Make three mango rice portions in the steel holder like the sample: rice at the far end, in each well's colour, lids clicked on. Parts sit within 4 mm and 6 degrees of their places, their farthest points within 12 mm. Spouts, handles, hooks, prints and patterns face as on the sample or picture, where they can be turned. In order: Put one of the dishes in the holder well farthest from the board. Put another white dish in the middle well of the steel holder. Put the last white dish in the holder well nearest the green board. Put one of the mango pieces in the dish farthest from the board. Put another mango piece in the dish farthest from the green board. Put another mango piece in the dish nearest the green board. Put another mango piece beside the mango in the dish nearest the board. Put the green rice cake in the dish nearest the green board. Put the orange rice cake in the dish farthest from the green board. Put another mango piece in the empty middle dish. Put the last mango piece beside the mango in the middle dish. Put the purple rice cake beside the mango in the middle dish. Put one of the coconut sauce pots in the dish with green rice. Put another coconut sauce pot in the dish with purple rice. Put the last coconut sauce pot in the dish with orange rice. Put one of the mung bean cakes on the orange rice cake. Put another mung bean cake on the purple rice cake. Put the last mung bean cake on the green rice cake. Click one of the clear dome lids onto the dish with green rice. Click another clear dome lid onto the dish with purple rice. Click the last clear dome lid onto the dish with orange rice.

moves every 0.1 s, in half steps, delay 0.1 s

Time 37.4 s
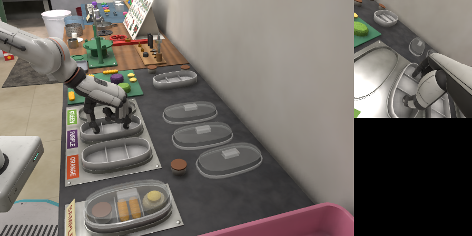C532 R447630453500600500596500529046t521520677i521613678m509562604r486557590l469556583e323526425

R502460506t500498500i500502500m500500501r500500503
R515462531
R532468560500498500500i500502500
R542482580
R548494588502498499500
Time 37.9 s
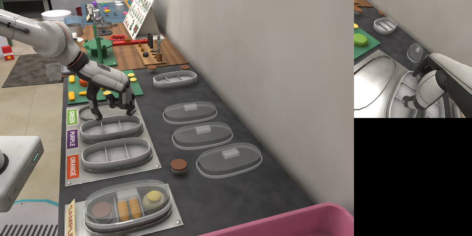C532 R451621460500600499595500530049t521518677i521615678m509562605r486557594l470556585e325525423

R549500595502496499500
R549500595
R548498593502498499500
R548498593504498498500
R549500590504498498500
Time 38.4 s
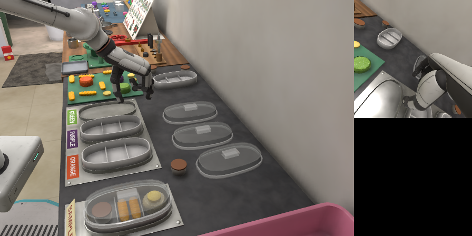C532 R465620485499600499595501532049t521518677i521615678m509562605r486557594l470556585e346522428

R549500590504496498500
R547500591
R548498593503498497500
R547498591501498497500
R549498590501496497500
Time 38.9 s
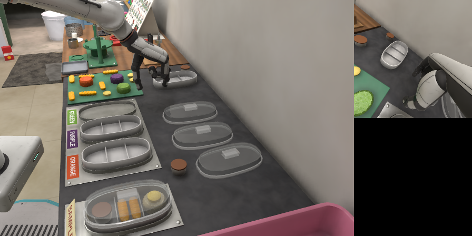C532 R478621511499600499594501534049t521518677i521615678m509562605r486557594l470556585e366525441

R550498592
R549500590504498498500
R549502590504498498500
R547506586
R536514570503498497500
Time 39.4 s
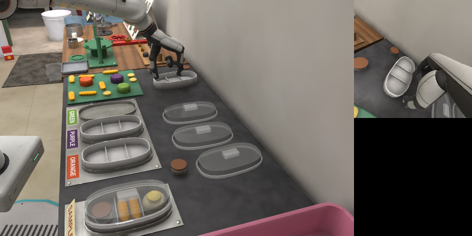C532 R493621539499600499593501536049t521518677i521615678m509562605r486557594l470556585e386539460

R523518545
R512510519504498498500
R504500505
hold
hold
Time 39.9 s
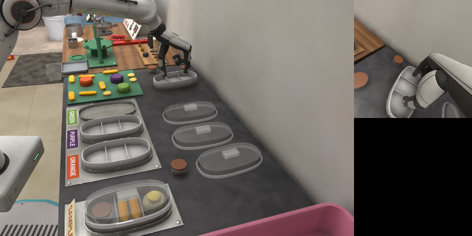C532 R498624548499600500593501538049t521518677i521615678m509562605r486557594l470556585e390543465

hold
hold
R498496496
hold
hold
hold
